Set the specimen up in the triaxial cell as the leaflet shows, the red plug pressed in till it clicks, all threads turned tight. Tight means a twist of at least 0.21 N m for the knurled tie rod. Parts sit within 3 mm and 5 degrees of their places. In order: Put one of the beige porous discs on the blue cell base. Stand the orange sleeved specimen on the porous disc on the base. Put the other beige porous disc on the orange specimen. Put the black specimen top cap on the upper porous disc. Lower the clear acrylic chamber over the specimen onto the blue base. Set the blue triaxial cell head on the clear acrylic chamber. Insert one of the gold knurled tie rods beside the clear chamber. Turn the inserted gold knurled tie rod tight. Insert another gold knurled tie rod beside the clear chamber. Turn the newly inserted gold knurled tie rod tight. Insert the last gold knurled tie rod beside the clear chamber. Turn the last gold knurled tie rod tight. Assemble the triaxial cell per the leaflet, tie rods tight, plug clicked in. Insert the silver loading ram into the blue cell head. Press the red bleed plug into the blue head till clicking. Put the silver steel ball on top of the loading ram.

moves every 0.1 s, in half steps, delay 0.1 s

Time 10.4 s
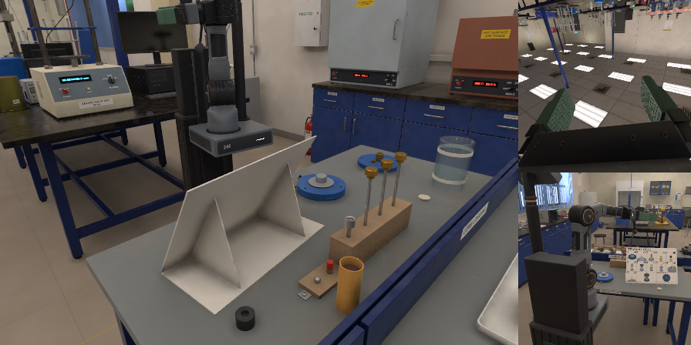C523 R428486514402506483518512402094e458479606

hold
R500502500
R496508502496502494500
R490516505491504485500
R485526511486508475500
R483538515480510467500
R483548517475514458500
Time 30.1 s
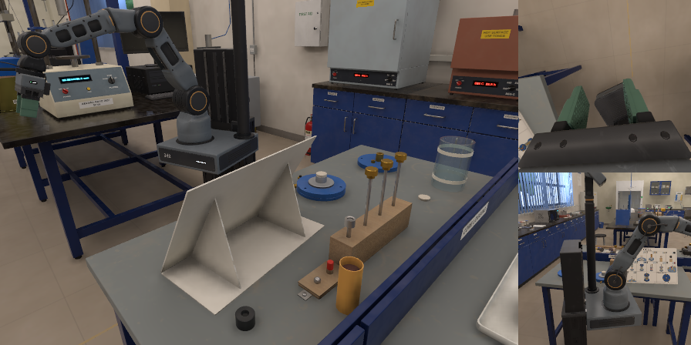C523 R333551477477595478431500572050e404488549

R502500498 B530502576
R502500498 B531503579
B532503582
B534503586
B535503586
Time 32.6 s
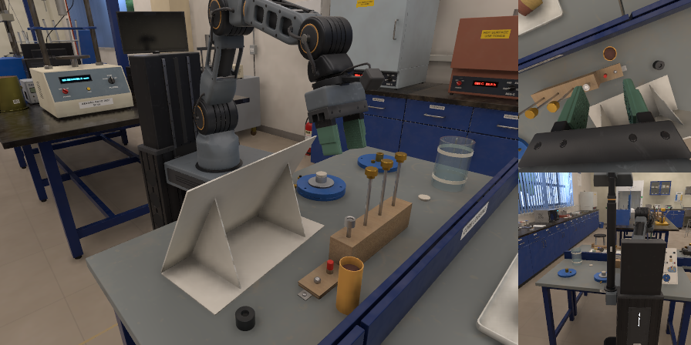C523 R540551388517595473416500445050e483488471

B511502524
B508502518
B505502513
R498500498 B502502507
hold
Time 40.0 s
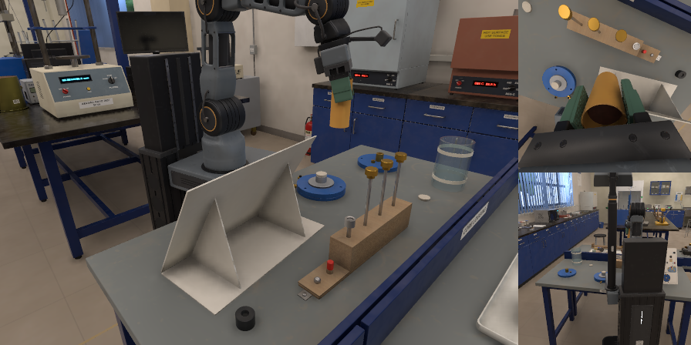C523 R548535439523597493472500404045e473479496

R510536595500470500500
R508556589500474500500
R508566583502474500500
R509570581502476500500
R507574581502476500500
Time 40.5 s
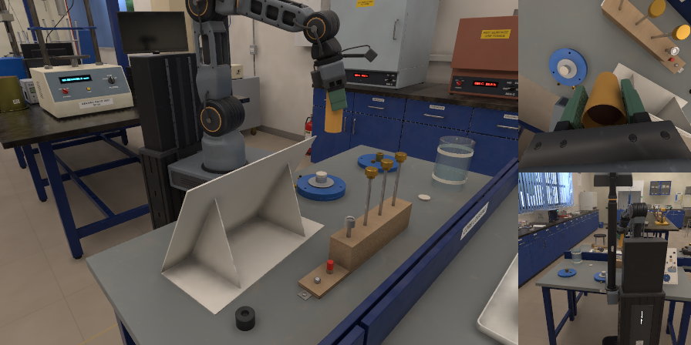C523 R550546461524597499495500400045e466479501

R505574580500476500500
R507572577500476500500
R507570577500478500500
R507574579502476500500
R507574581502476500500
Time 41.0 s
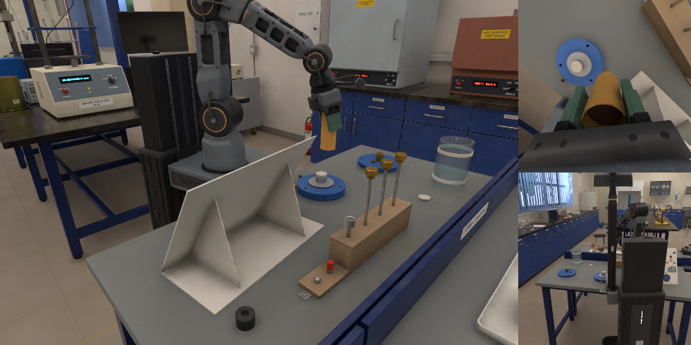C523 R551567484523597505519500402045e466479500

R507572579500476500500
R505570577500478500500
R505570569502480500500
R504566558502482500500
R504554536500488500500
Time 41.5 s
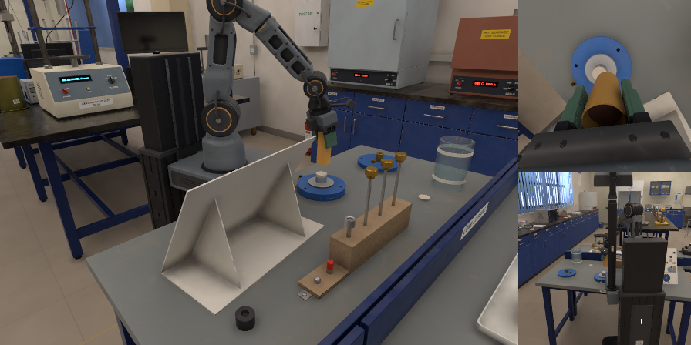C523 R553587503521597510538501408045e478480499

R501542516
R500522502
R500506500
hold
hold
R498508500
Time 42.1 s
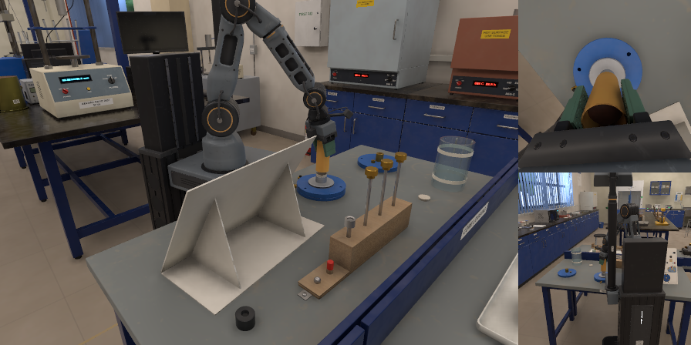C523 R553594507521597511542501409045e486481500

R496514500500500498500
R496520500
R498522500
R500522500
R500520500
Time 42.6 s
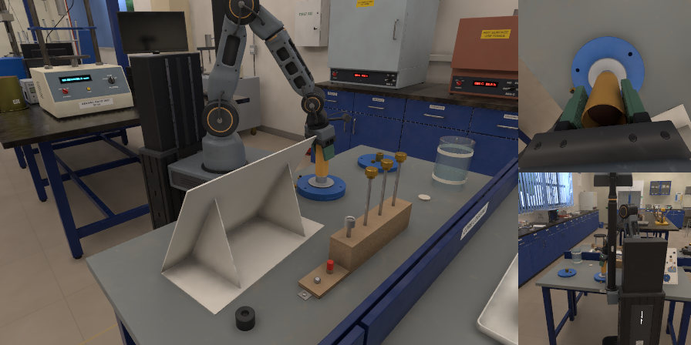C523 R552598507522597511542501409045e490482500

hold
R498502498
hold
R500500500
R500500500500500500513
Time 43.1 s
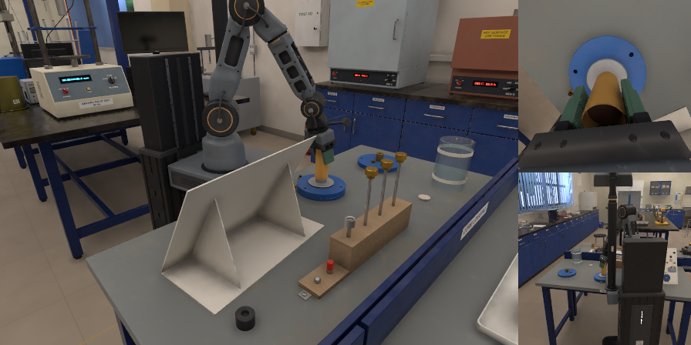C523 R552601507522597511542501409045e492483500

R500500500
R500500500
hold
hold
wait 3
R494480498
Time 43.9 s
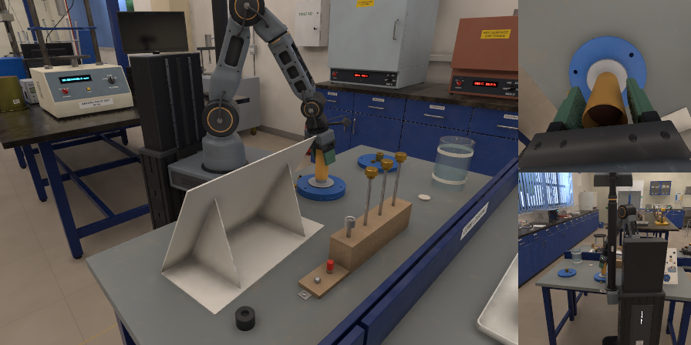C523 R552601507522597511542501409058e492483500

R490458495
R484432493
R491422489
R525436482502506500500
R566460476502514500500
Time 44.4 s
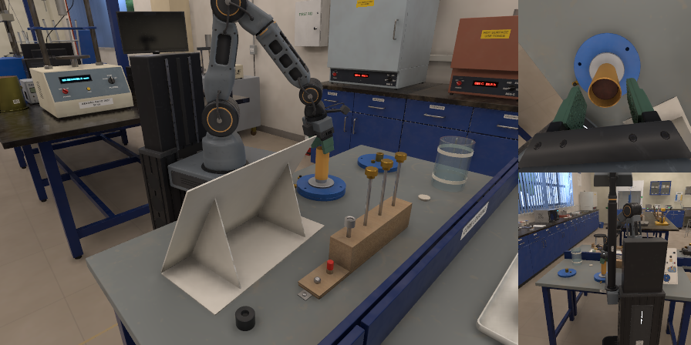C523 R550590506522597511542501409058e479480499

R592486476500518502500
R600498477500520500500
R602502475500520498500
R602502475500520498500
R602502477498520500500
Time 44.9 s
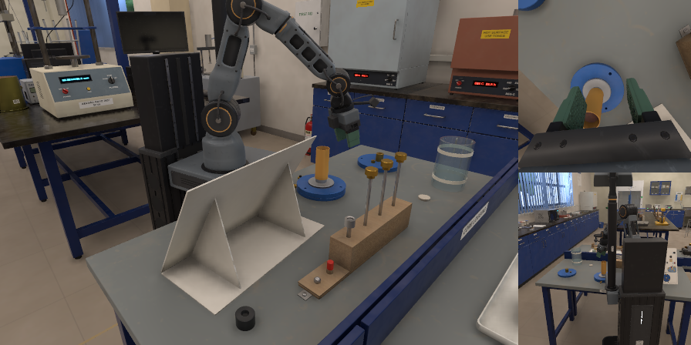C523 R572583499523597508527501404058e493483498

R600502477498518498500
R600502477500518498500
R600502477500520498500
R602502477500520498500
R600502477500518498500
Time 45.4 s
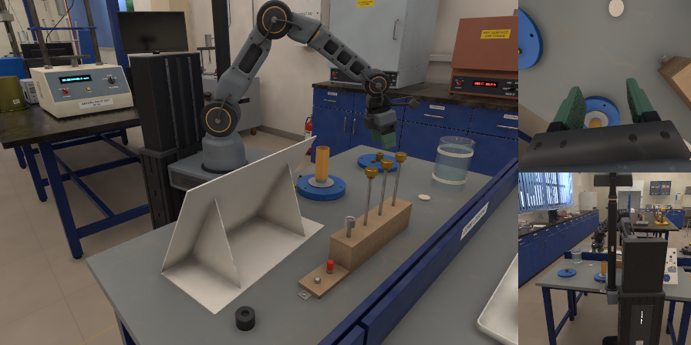C523 R596584494524597503511500401058e513493496

R594502478500518498500
R586502480500516498500
R565502484500512498500
R543500489500508498500
R522498496
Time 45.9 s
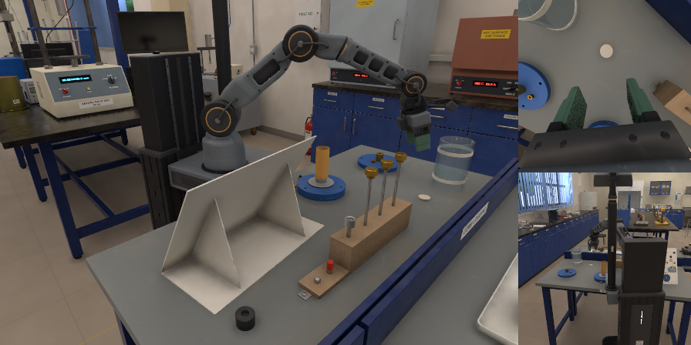C523 R622584488525597499494500400058e530508494

hold
hold
hold
R504518500
R510538499
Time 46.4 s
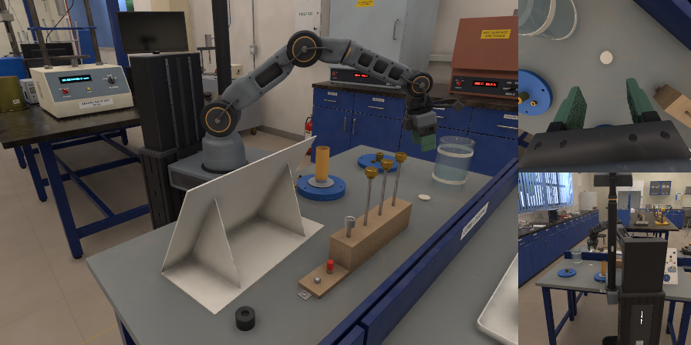C523 R625584488526597498492500400058e532510494

R514552499
R514554499
R514556499
R514556497
R514556497
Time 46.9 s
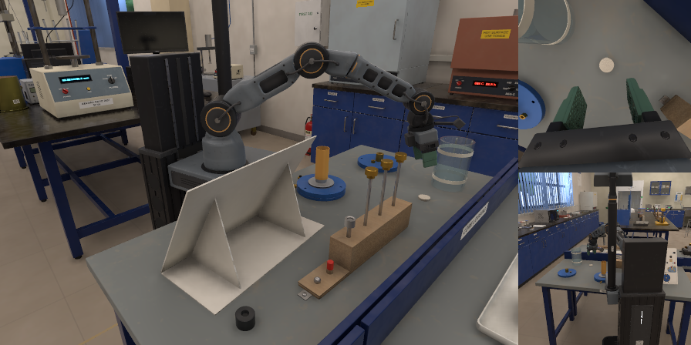C523 R629599487525597498493500400058e537518493

R514556499
R516556499
R514556499
R512556499
R510554499
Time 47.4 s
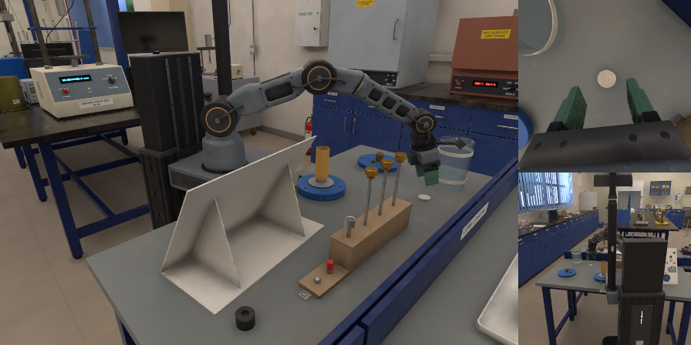C523 R633614487525597498493500400058e542529493

R510546499
R508534499
R504518498
R500506500
hold
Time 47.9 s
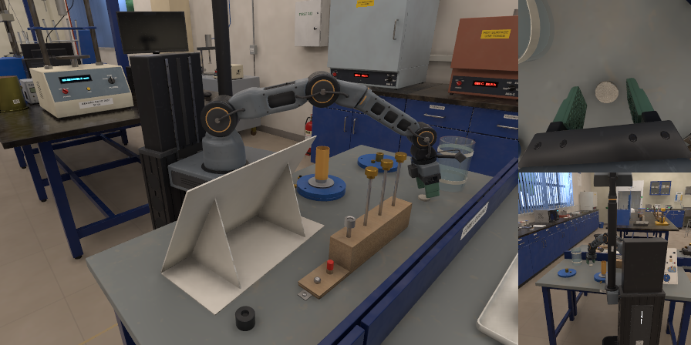C523 R635623487526597498493500400058e545538492

hold
R504510500
R506520498
R506524498498502502500
R504518498
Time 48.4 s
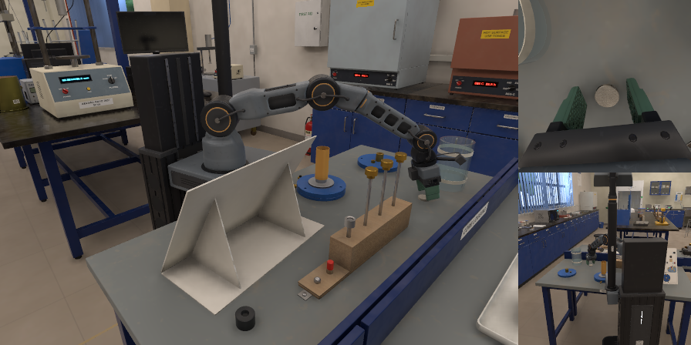C523 R635625487525597498493500400058e546541492

R502510500500500500500
R502504500
hold
R500500500500500500474
hold
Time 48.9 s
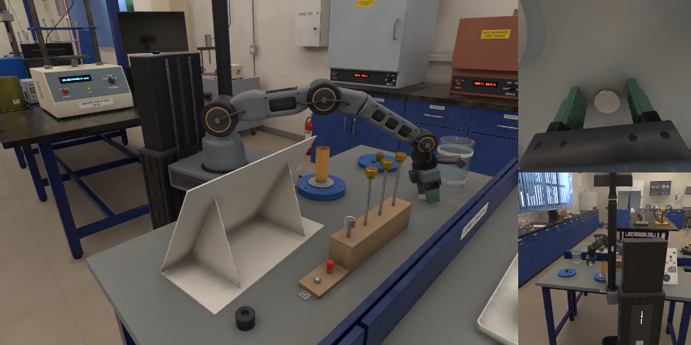C523 R636628487525597497492499400058e546544493

hold
hold
hold
hold
hold
R500500500500500500496
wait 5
R500478500
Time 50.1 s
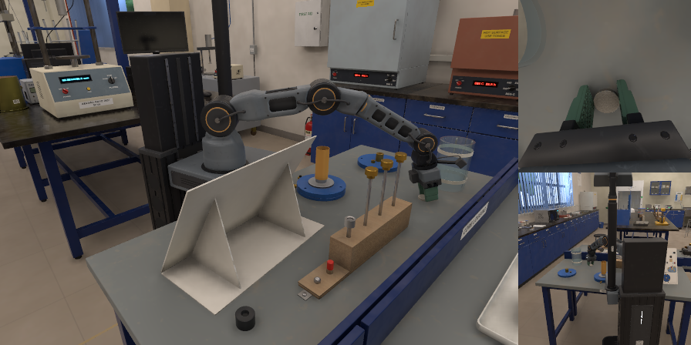C523 R636628487525597497492499400035e546544493

R498458502
R484442505
R463444510500498500500
R439442516500496500500
R418446521500496500500
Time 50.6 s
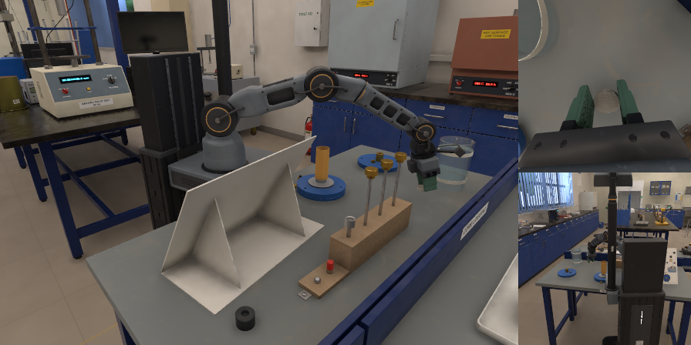C523 R634619487525597497492499400035e543532493

R410448522500496502500
R408450522500494502500
R410452522500494502500
R410450524500494502500
R410450524
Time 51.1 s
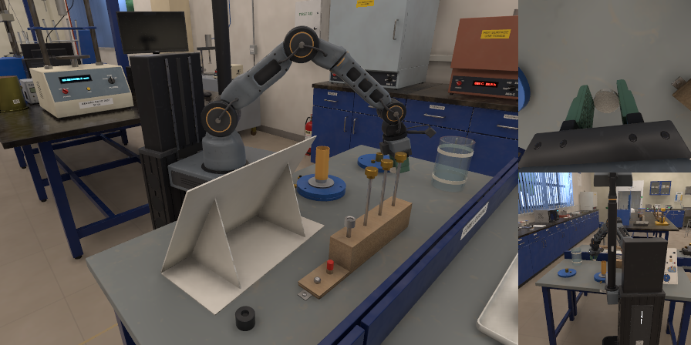C523 R609604493526597498497499400035e528505496

R408450522502496500500
R410450522502494502500
R410450522500494502500
R408450524500494502500
R410454524500494500500
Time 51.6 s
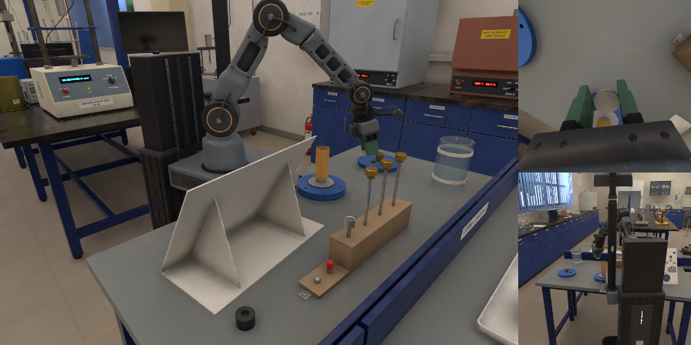C523 R585590499525597500502499400035e506488499

R408458524500494500500
R406464524500496502500
R412484522500496502500
R423506519500496502500
R453524513
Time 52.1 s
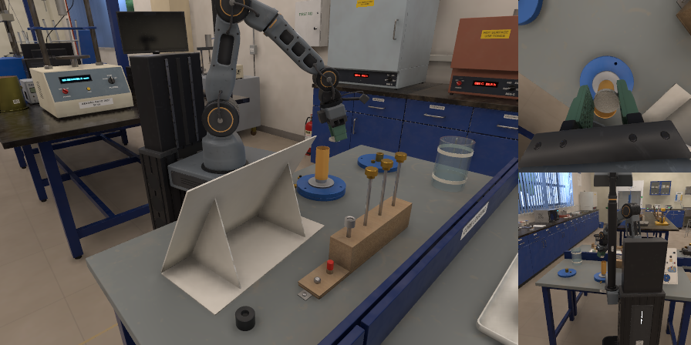C523 R561581504526597501506499400035e481480500

R481530507
R496522502
hold
hold
hold
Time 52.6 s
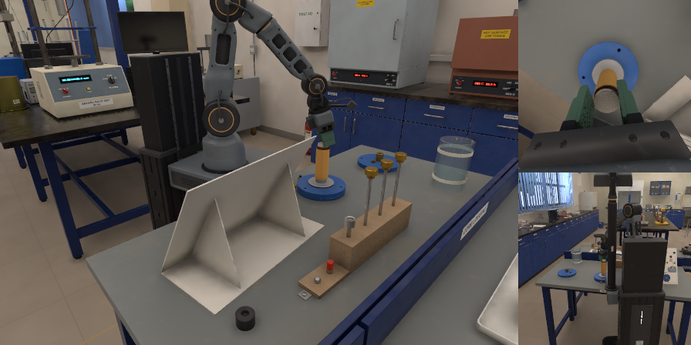C523 R554586506525597501507499400035e479480500

hold
hold
R500504498
R500510498
R500512500
R500512500
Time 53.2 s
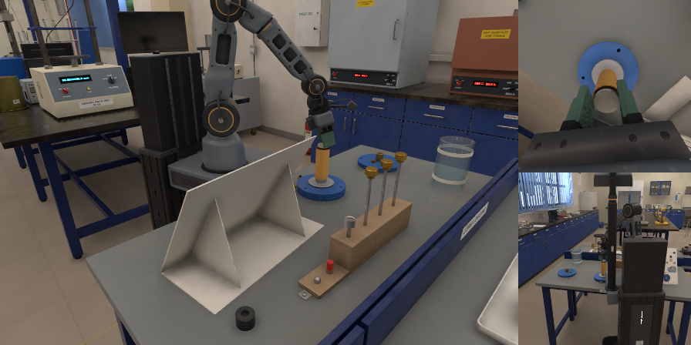C523 R554587506525597501507499400035e480480500

hold
hold
R500500500
hold
R500500500500500498512
hold
